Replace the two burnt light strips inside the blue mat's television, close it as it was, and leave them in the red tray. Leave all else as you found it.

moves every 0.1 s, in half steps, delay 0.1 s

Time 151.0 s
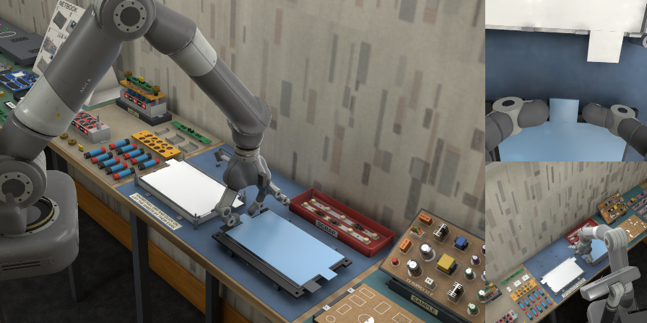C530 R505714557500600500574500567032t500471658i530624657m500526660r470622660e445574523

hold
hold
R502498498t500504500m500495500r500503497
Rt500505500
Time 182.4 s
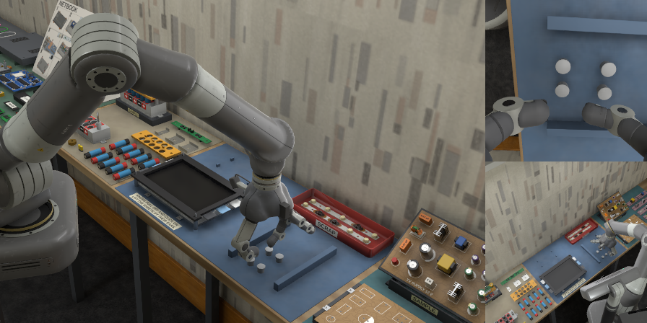C530 R516707516501600501574498567031t500471658i530623659m500526660r470624658e446579474

R502518498
hold
R500502500
hold
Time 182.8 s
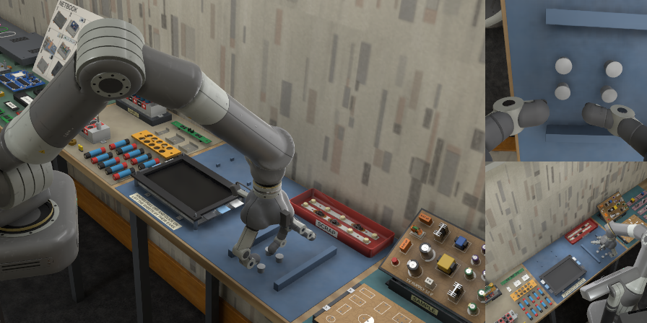C530 R516711516502600501574498567031t500471658i530623659m500526660r470624658e448581474

hold
R496512502
R494522504
R496526502
R498524500502500500500
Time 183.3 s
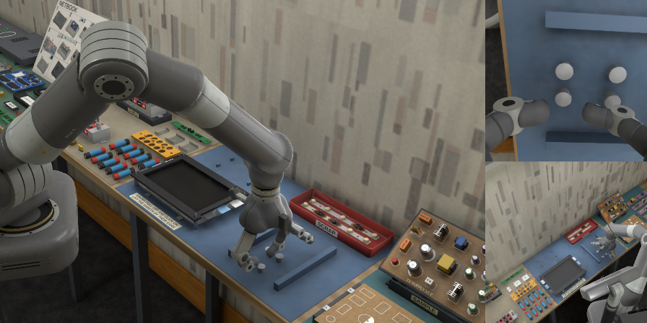C530 R515714516502600501574498567031t500471658i530623659m500526660r470624658e450582474

R500520500
R500516500500500500500
hold
R500502500
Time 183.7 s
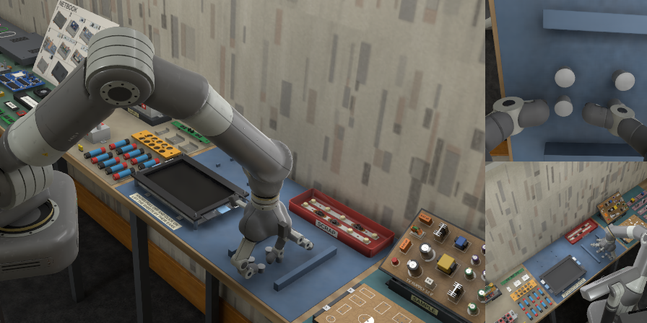C530 R515718516502600502574498567031t500471658i530623659m500526660r470624658e452584473

hold
hold
Rt500504500i500502498m500496500
Rt500505500m500495500
Rm500495500
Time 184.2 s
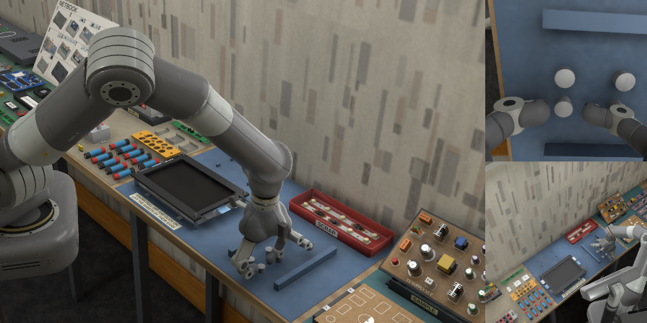C530 R515718516502600502574497567028t500473658i530622659m500524660r470624658e452584473

Rt500504499m500495500
Rm500495500
Rt500503500m500495500
Rt500503500m500495500
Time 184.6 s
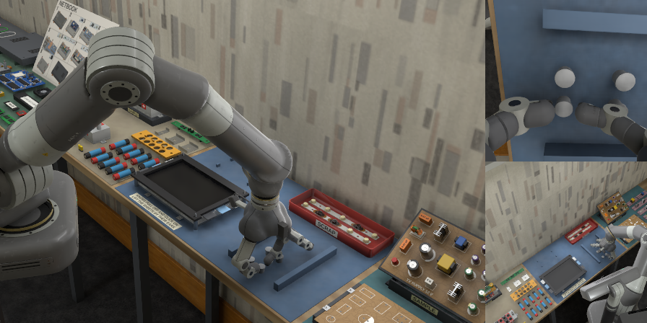C530 R515718516502600502574497567018t500477658i530622660m500518660r470624658e452584473

Rt500504500m500495500
Rt500504500m500495500
Rt500501499m500498499
Rt500502498i500500499m500495497r500498502
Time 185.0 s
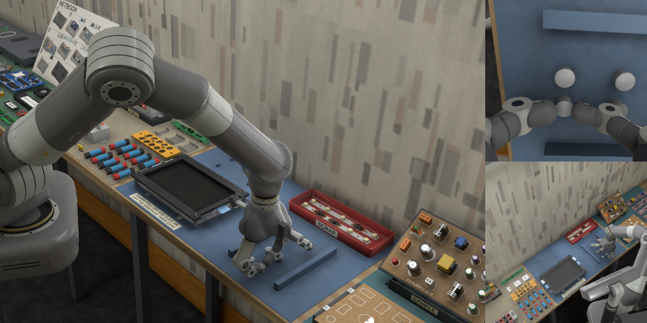C530 R515718516502600502574497567013t500479659i530622660m500515661r470624658e452584473

Ri500498502r500496504
R500500500t500504498i500497502m500494497r500495504
R500494500i500499501m500495498r500495504
R500482500i500499501r500496503e492494494
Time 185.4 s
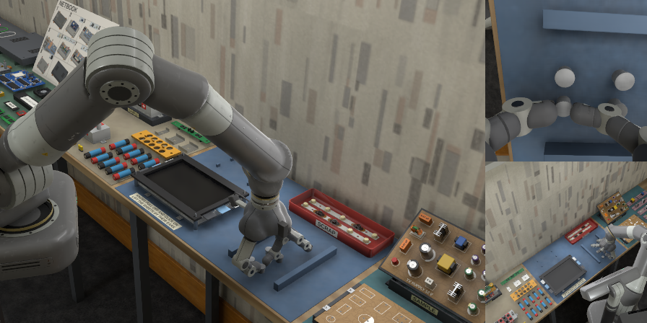C530 R515718516502600502574498567011t500479658i530617664m500514659r470619662e452584473

R496460504t500504498i500499500m500494497r500493505e480482496
R490442510t500505498i500498501m500493497r500492505e466470504
R476438524i500497502m500492497r500492505e460464514
R462444538t500506497i500492505m500491496r500492505e460462522
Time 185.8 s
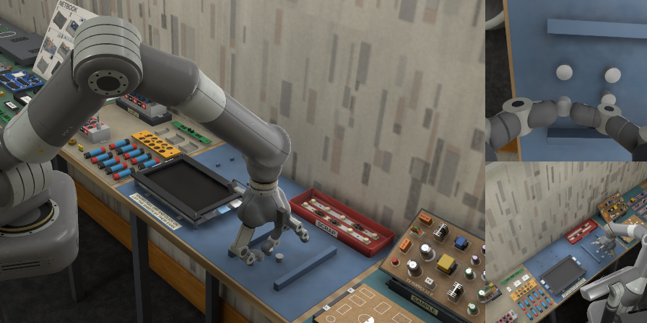C530 R514708518502600502574497567011t500480658i530614666m500514660r470611667e447580473

R448464550498500502500t500507497m500490495r500492505e468468528
R438484562i500492505r500492505
R434496566i500492505r500492505
R432498566500500502500i500492505r500493504
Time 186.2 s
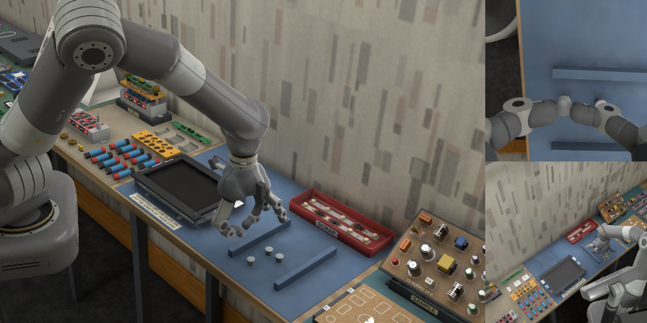C530 R500701532502600501574498567011t500480658i530605672m500514660r470602673e438571482

R432500568
R432500568500500502500
R434502564e492490530
R438502562500500502500e498492526
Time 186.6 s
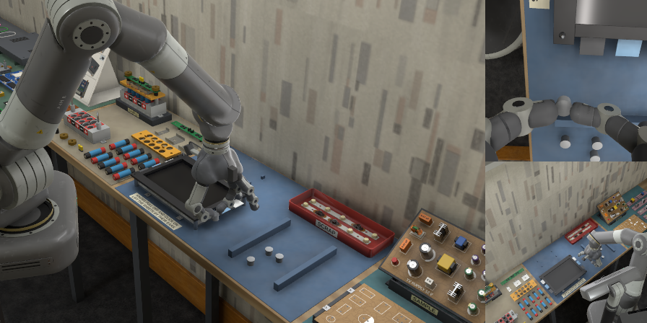C530 R486701545501600500574499567011t500480658i530599675m500514660r470597676e436568488

R448508550
R462514538
R480514518
R496510504
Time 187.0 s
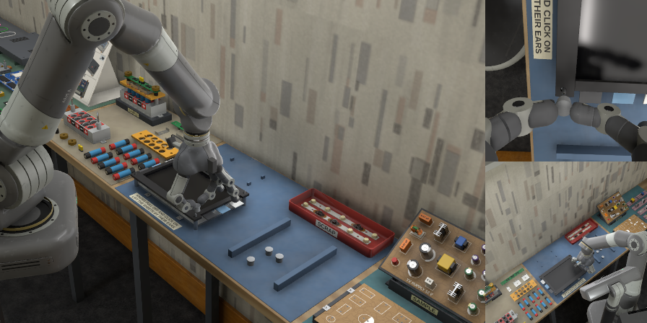C530 R476704555500600500574500567011t500480658i530599675m500514660r470597676e436567495

R500506500
hold
hold
hold
R500502500
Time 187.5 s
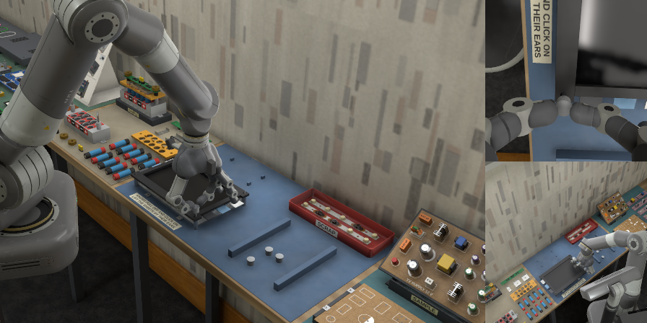C530 R476705555500600500574500567011t500480658i530599675m500514660r470597676e437567495

R498506500
R498510500
R500512500
R500508500
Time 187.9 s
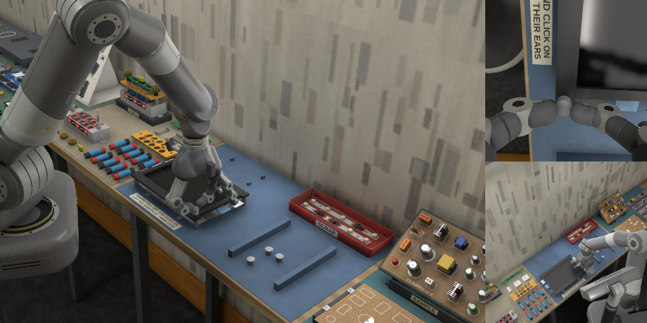C530 R476706555500600500574500567011t500480658i530599675m500514660r470597676e438568495

hold
R500500500
hold
R500502500t500509495i500501499m500487493
R500510500t500515491i500503498m500478486r500502498
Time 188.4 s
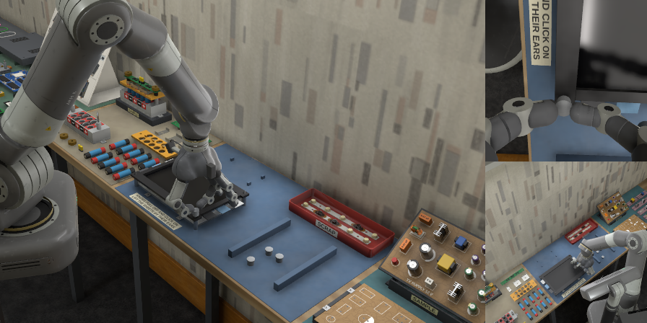C530 R476707555500600500574500567011t500480658i530599675m500514660r470597676e439568495

R500520500t500519488i500502498m500473481
R500526500i500499500m500472481r500501499
R500534500i500497501m500471481
R500534500r500499501
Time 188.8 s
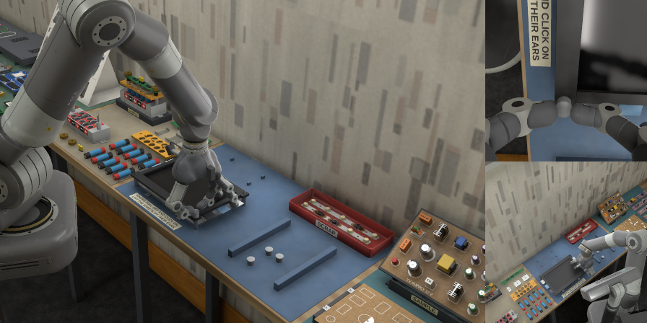C530 R476709555501600500574499567012t500479657i530600674m500514658r470598674e440569496

R500528500t500520490i500497501m500470482r500498501
R500510500
R500492500
R498490500t500521489i500499501m500470480r500498501
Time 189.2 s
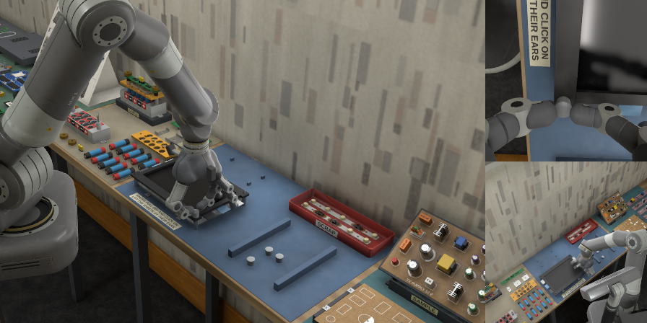C530 R476709555500600500574500567011t500479657i530596675m500514659r470597675e440569496

Rt500521487i500499501m500469478
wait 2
Rt500511493m500483489
Rt500500499i500501500m500499500
Rt500498500m500501500
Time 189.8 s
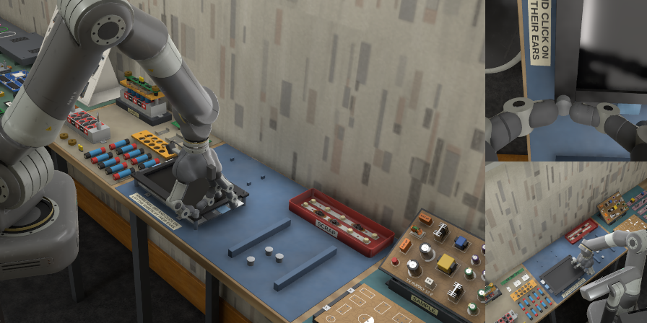C530 R476708555500600500574500567010t500480659i530596676m500513661r470595676e439569496

Rt500497500m500503500
Rt500495500m500505500
Rt500493500i500508496m500510500r500509496
Rt500492499i500515491m500511499r500519490
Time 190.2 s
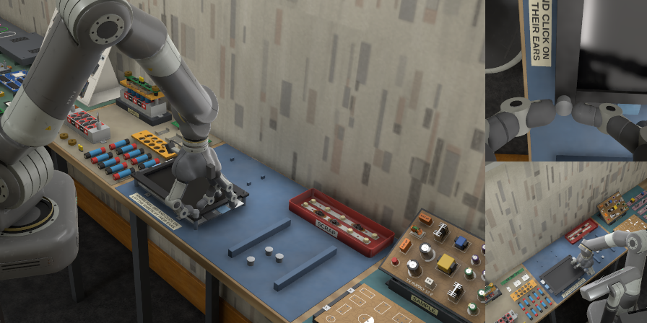C530 R476708555500600500574500567019t500476659i530598675m500518661r470597675e439568496

Rt500495499i500516490r500522486
Ri500515490r500518487
Ri500514489r500510492
Ri500511491r500508494
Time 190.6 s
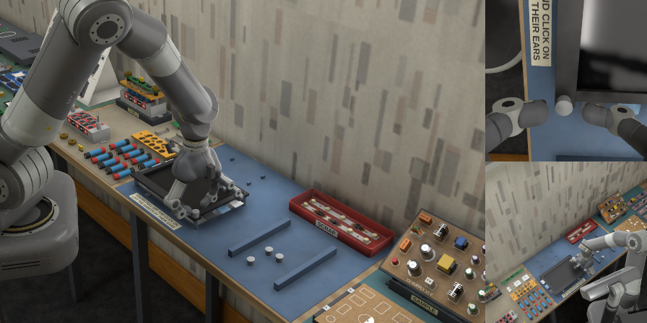C530 R476707555500600500574500567032t500471658i530615665m500526660r470618662e439568496

Rr500505496
R500496500i500504497
R500488500t500501500
R510482490
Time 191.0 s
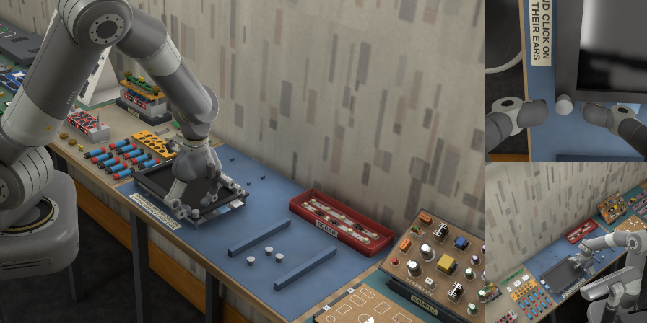C530 R476706555500600500574500567033t500471658i530625657m500527660r470625657e438568496

R528482474
R546488456e502506466
R562494440
R572498430
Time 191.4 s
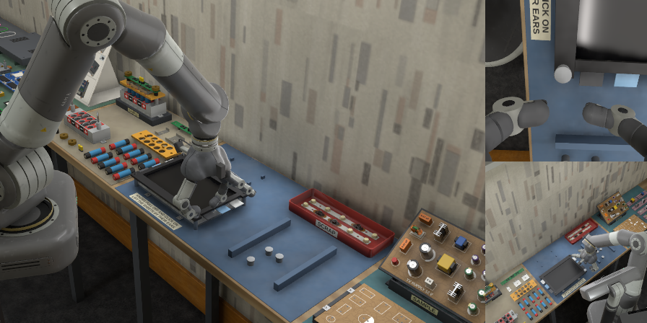C530 R485703546500600500574500567032t500471657i530625657m500527660r470625657e437569489

R576500428502500498500
R576502428
R574504428500500498500
R566514436e524526464
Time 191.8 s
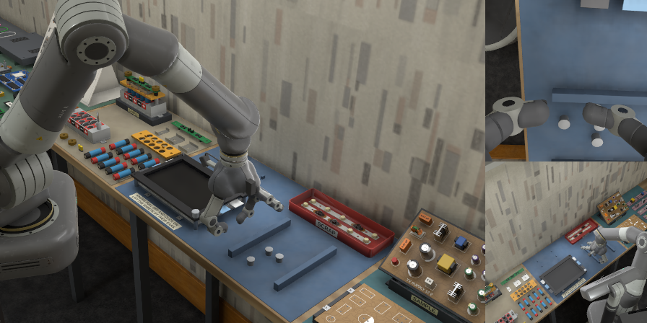C530 R500704532501600502574498567032t500471657i530625657m500527660r470625657e440572482

R552530450500500498500
R534536468
R514526488
R500514500
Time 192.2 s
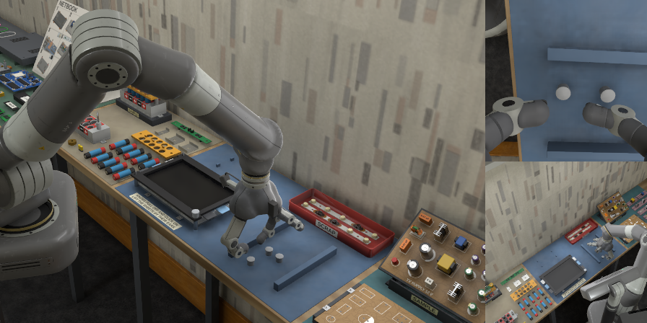C530 R510710522501600502574498567032t500471657i530625657m500527660r470625657e447579476

hold
hold
R500500500
hold
R500512500
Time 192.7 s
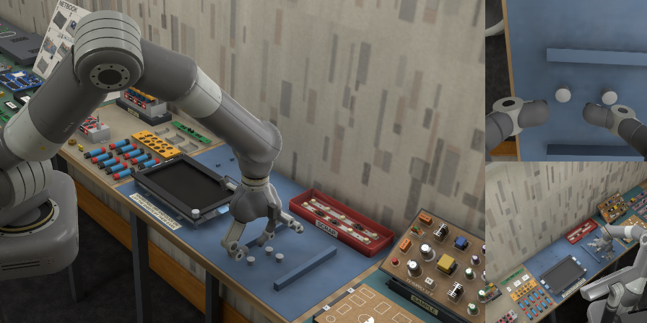C530 R510711522501600502574498567032t500471657i530625657m500527660r470625657e447579476

R498532500
R498538500
R500528500
R500514500
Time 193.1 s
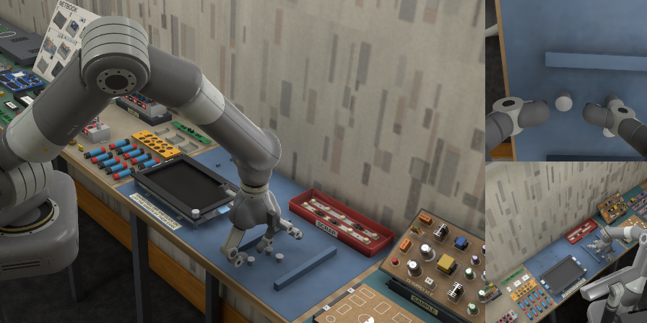C530 R510716522501600502574498567032t500471657i530625657m500527660r470625657e450581476

hold
R500500500
hold
hold
Rt500505500m500495500
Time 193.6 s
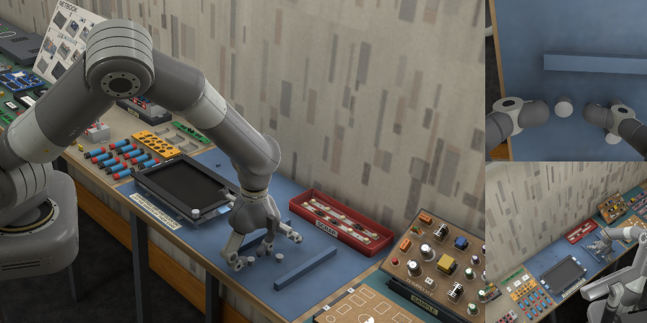C530 R510718522501600502574498567032t500471657i530625657m500527660r470625657e451582476

hold
R500500500m500495500
Rt500503500m500495500
Rt500502500m500495500
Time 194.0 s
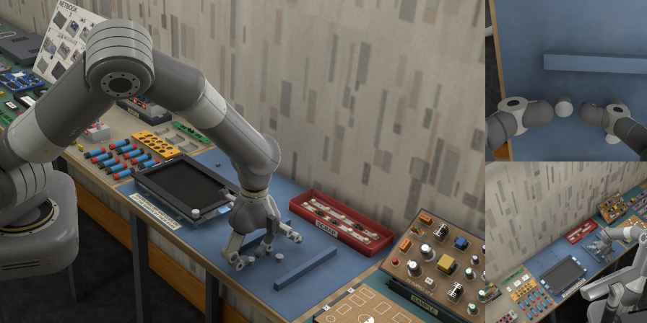C530 R510718522501600502574498567022t500476658i530625657m500521660r470625657e451582476

Rt500503500m500495500
Rt500503500m500495500
Rt500504500m500495500
Rt500504500m500495500
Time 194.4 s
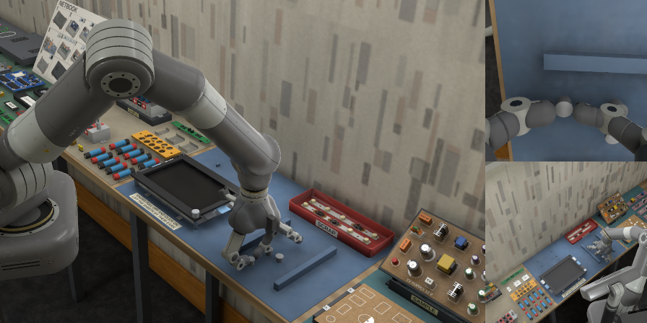C530 R510718522501600502574498567014t500478658i530625657m500516660r470625657e451582476

Rt500500499m500498499
Rt500502498i500497502m500495497r500498502
Ri500495504r500496504
R500496500t500504498i500493506m500495497r500494505
R500490500t500503499i500493506m500495498
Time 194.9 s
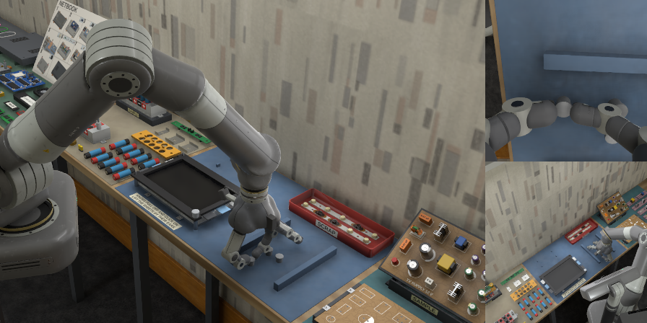C530 R510718522501600502574498567011t500479657i530621660m500514660r470622659e451582476

R498470502t500504499i500492506r500495504
R492442508i500494505m500494497r500494505
R478432522t500505498i500494504m500493497r500492506e456464508
R462438540t500506497i500494504m500492496r500494504e456464516
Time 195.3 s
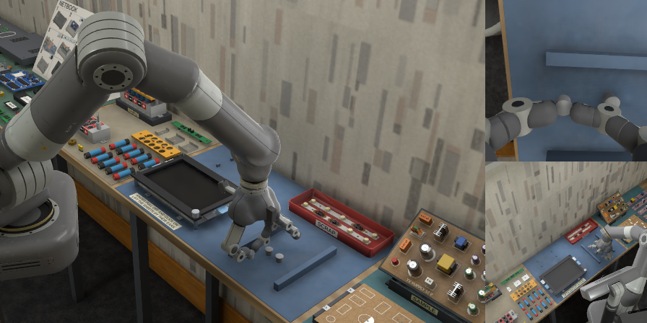C530 R509711523502600502574498567011t500479658i530614666m500514660r470617664e447578477

R446458556i500497502m500491496r500497502e462466528
R434480570t500507497i500495503m500490496r500495503e474472536
R428496576i500494503m500490495r500493504e482480538
R426500576e486484540
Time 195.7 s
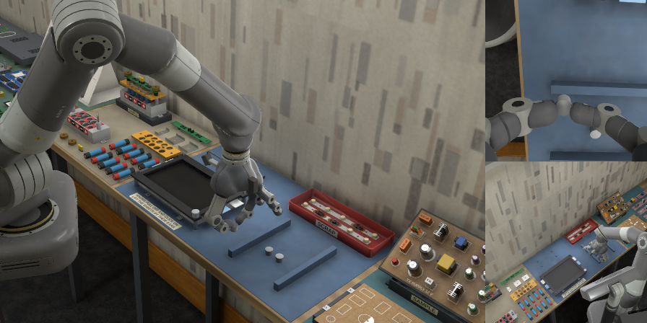C530 R498701535502600501574498567011t500480658i530609669m500514660r470610668e438570483

R426500576498500502500i500494503r500493504e488486540
R427500578i500493503r500493503e492488540
R427500578
R426500576i500494503r500495502
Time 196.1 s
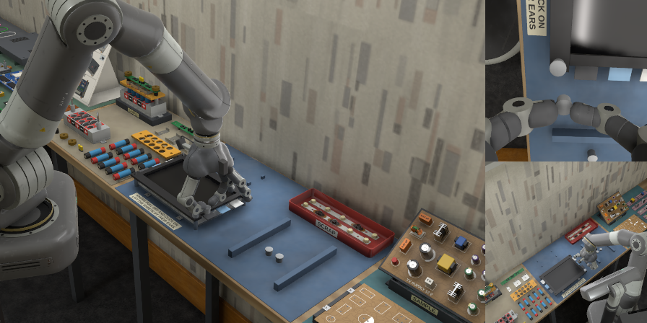C530 R479701554502600500574499567011t500480658i530599674m500514660r470600674e435566495

R426500576r500496502
R427500578
R426500576
R426500576500500502500e508504542
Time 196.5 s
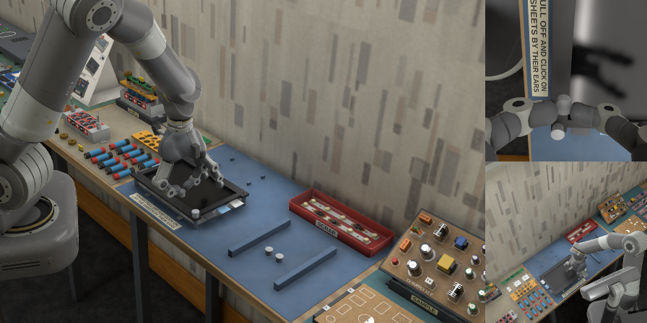C530 R465701569502600500574499567011t500480658i530595676m500514660r470596676e433565503

R426500576e512508544
R428500576e510510548
R428500576
R428500576
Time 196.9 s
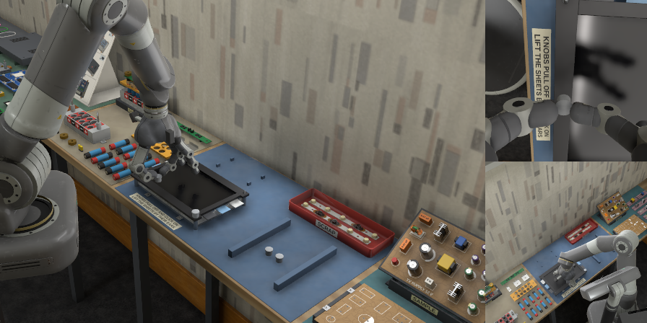C530 R448701586501600499574500567011t500480658i530594677m500514660r470595676e435567514

R436506566
R448512554
R468514534
R486512514
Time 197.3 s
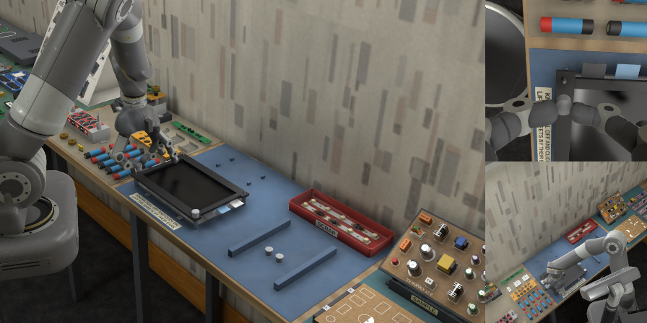C530 R434703601501600499574500567011t500480658i530594677m500514660r470595676e436570526

R498508502
R502504498500500502500
hold
hold
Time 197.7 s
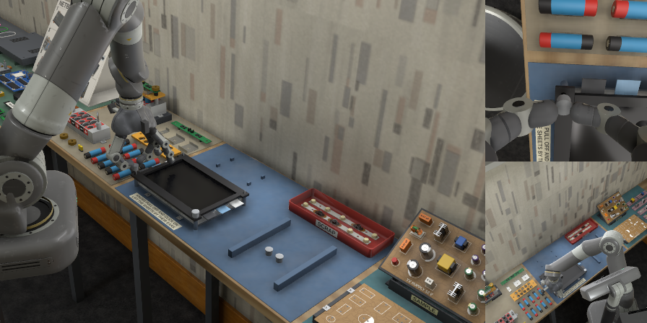C530 R432705603500600500574500567011t500480658i530594677m500514660r470595676e437571529

hold
R500508500
R500516500
hold
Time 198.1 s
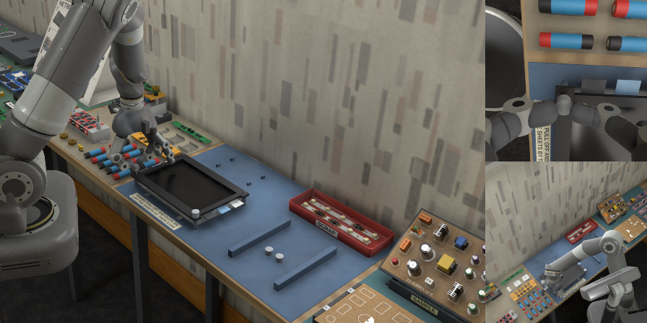C530 R432706603500600500574500567011t500480658i530594677m500514660r470595676e438571529

R500502498
hold
hold
R500512500t500509495i500502499m500487493r500502499
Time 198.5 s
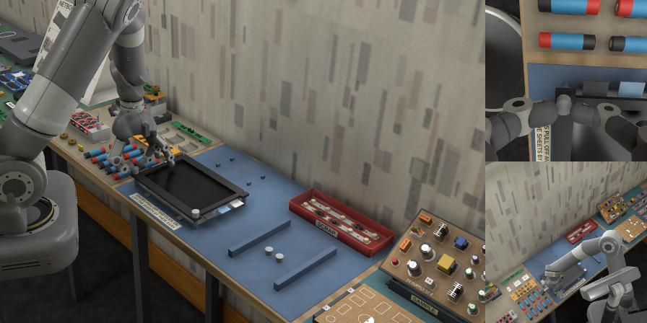C530 R432707603500600500574500567011t500480658i530594677m500514660r470595676e438572530

R500522500t500515491i500505497m500478486r500505498
R500526500t500520487i500504498m500470479r500504498
R500532500i500501500m500469479r500501500
R500532500i500498501r500498501
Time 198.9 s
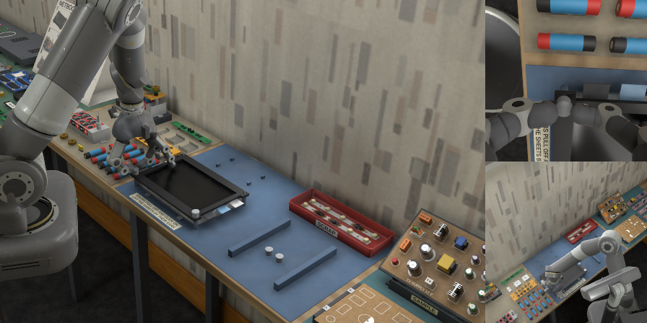C530 R432709603500600500574500567011t500480657i530598675m500514659r470598675e439573531

R500526500r500497501
R500508498e508506498
R500490498
R500490498i500499501r500499500
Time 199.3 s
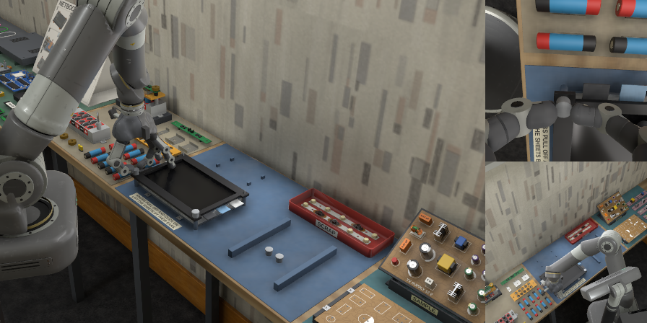C530 R432709603500600500574500567011t500479657i530596676m500514659r470595676e439573531

R500492498
Rt500521486m500469476
hold
Rt500516490m500475483
Rt500506497m500491495
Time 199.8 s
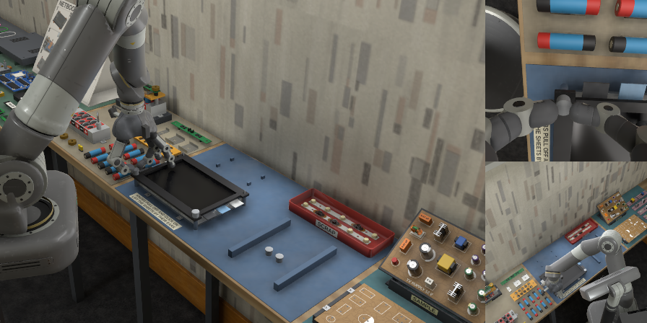C530 R432708603500600500574500567010t500480659i530595677m500513661r470594676e439573530

Rt500499500m500501500
Rt500497500m500502500
Rt500496500m500504500
Rt500494500i500506497m500508500r500506498
